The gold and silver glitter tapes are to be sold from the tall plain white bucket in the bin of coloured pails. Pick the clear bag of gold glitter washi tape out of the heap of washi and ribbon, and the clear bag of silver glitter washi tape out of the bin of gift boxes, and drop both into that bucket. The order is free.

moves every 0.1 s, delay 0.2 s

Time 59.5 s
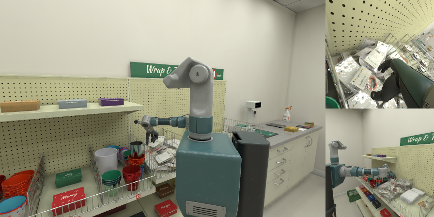C508 R476606547490599505546500589070t515505625i524590625m507590625r490540566l479539560e551554497

R502504499499506503500t500501500i500499500m500499500
R504509499497512505500t500502500i500498500m500498500
R506512499497515506500t500505500r500500499l500500499
R506511499497515507500t500502500i500498500m500498500r499500500l500499500
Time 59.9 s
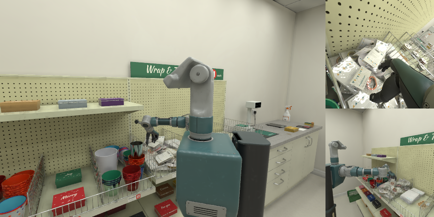C508 R477608547488599504550502586075t515502624i524592625m507592625r490540566l479539560e551554497

R506511499497516507500t500503500i500498500m500498500
R505511499497515506500t500504500i500497500m500497500r500501498l500500498
R503513499498512505500t500501500i500499500m500499500r501500500l501500500
R501515499499508503500t500499500r500500501
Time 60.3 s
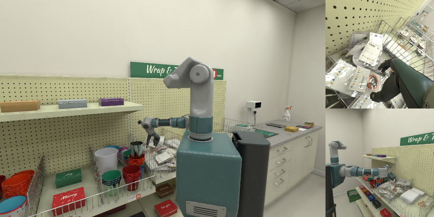C508 R479613547479598504567512573069t515505624i524590625m507590625r490540566l478539559e551555498

R499515499
R498515499l500500501
R497514499
R498511499
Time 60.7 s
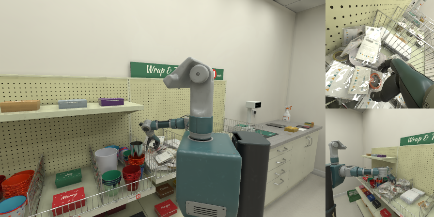C508 R478619547476597504573515566068t515505624i524589625m506589625r490540566l479539559e549555498

R499506499
hold
hold
Rt500503500i500497500m500497500
